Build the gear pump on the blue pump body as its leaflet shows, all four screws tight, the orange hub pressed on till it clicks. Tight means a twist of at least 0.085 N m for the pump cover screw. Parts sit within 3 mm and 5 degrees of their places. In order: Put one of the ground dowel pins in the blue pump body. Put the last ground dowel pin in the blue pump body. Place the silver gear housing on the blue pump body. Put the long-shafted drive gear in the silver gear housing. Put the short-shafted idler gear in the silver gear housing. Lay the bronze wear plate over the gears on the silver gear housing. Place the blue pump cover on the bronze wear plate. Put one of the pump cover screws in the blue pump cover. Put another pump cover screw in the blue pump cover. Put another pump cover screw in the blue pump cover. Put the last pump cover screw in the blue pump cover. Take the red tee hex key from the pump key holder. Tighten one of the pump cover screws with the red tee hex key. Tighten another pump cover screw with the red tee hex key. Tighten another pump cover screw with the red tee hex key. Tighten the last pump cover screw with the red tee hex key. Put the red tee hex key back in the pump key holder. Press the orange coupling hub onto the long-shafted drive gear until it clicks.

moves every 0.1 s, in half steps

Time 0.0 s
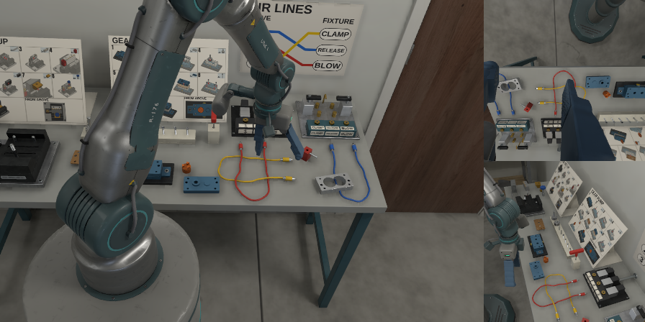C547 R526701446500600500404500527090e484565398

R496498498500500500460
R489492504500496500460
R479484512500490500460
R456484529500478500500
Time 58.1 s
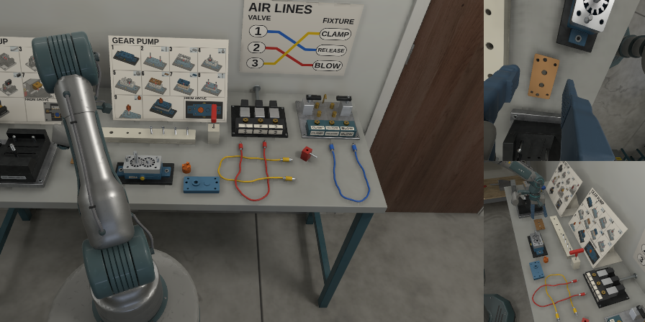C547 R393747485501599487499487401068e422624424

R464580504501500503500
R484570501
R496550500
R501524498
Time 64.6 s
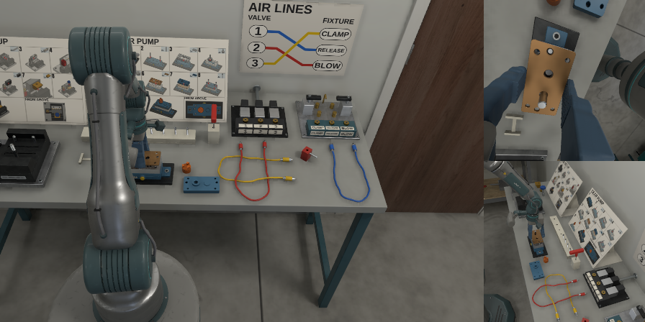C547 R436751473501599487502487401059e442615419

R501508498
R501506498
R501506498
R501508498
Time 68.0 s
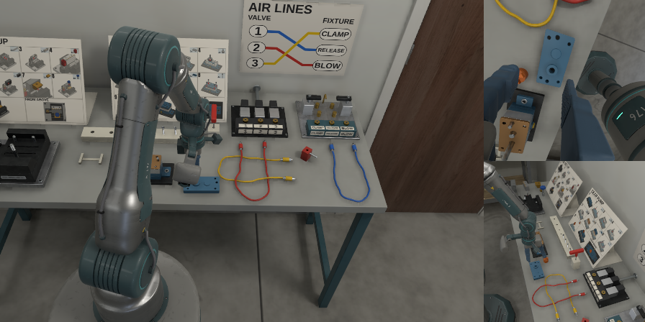C547 R480752463499600494504494400069e464611412

R530564493501500498500
R512548495
R502522496
R499506497
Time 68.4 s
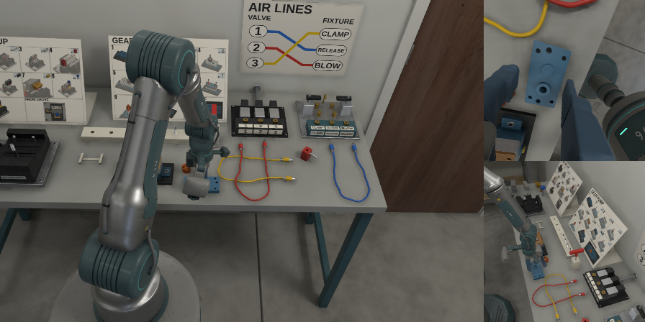C547 R484763462500600495504495400069e469617419

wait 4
R498498499
hold
hold
hold
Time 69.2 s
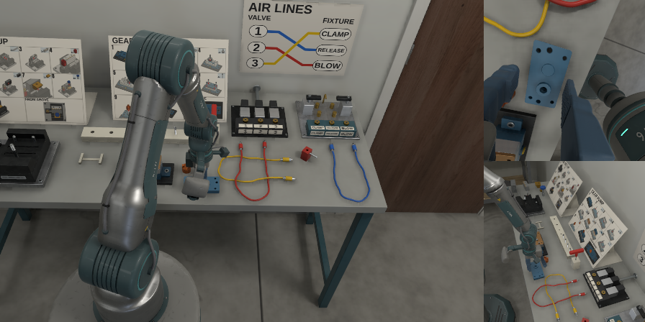C547 R484763463500600495504495400069e469617419

R498512499
R498526499
R500528500
R499520502
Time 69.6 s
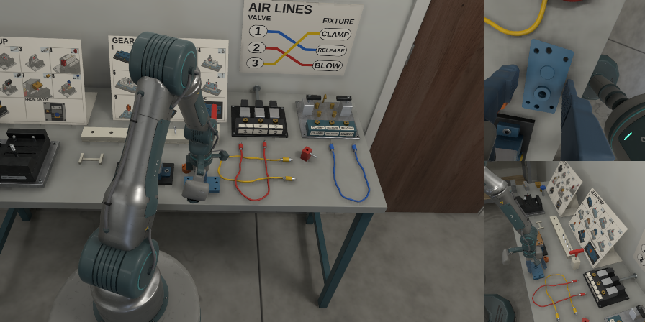C547 R484767463500600495504495400069e470619422

R499510502
R498502499
hold
R499498497500500500460
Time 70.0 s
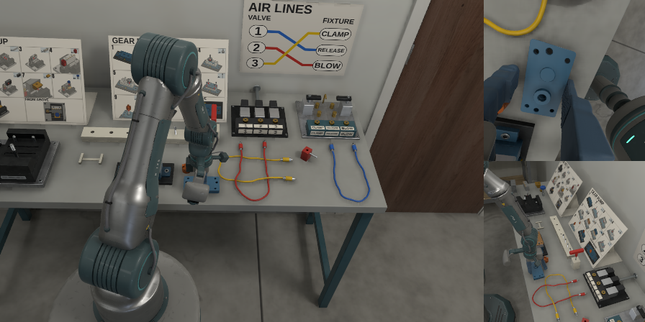C547 R484769463500600495504495400069e470620424

R499498497500500500460
R499498497500500500460
R499498497500500500460
R499498497500500500490
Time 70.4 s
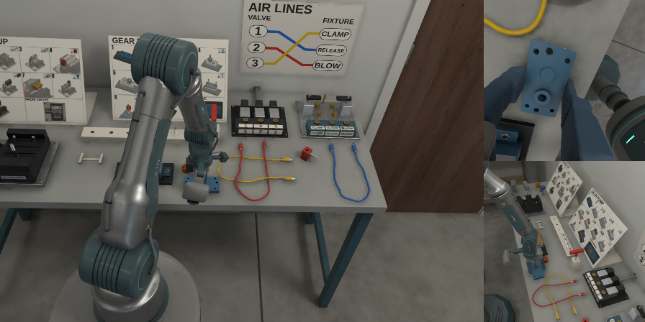C547 R484769463500600495504495400059e470620424

R499498497500500500490
R499498497500500500490
hold
hold
R500498500
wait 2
R498490499
R498478499
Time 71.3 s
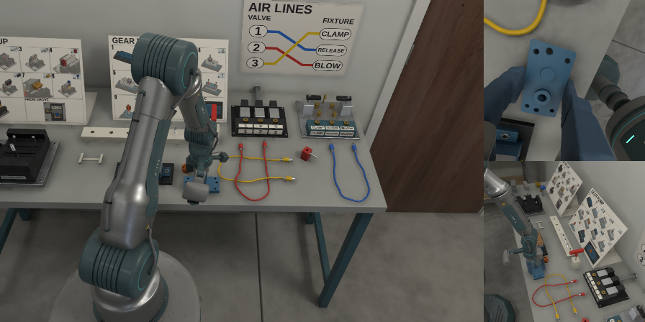C547 R484769463500600495504495400059e470620423

R497448501
R493418501
R479396503
R463394506
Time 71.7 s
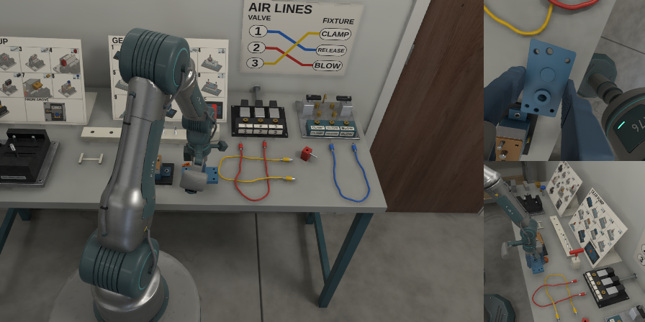C547 R482754463500600494504494400059e465612414

R445406511
R428422515
R412442519
R401458520502502501500
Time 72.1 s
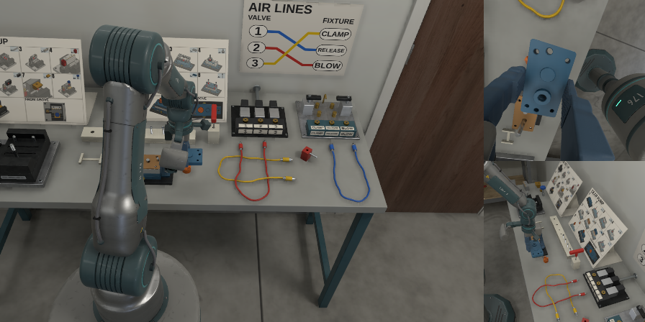C547 R468738467501600494504494400059e456606404

R395476521
R394486520
R395494521
R403500519502502501500
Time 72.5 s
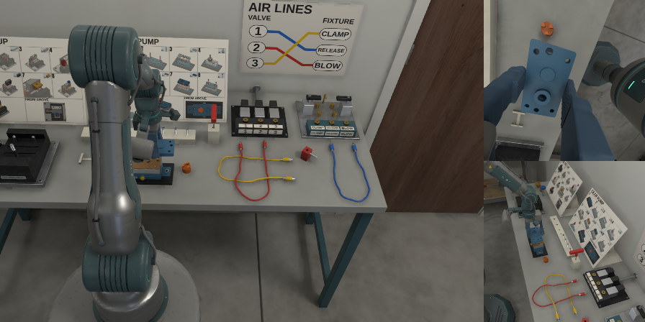C547 R448735471501600494503494400059e447606405

R431512512
R464522504
R490516502503500504500
hold
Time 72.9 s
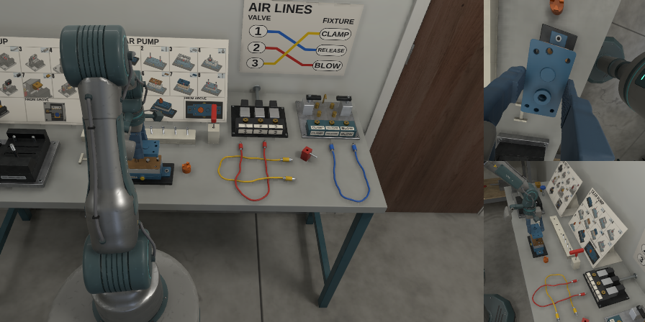C547 R436740473501600494503494400059e443608409

R501494498
hold
hold
R501498498
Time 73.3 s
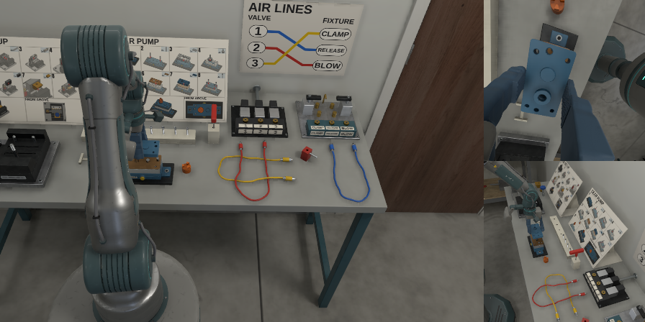C547 R435740473500600494503494400059e443608409

R499502497
R499504497
R501504498
R501504498
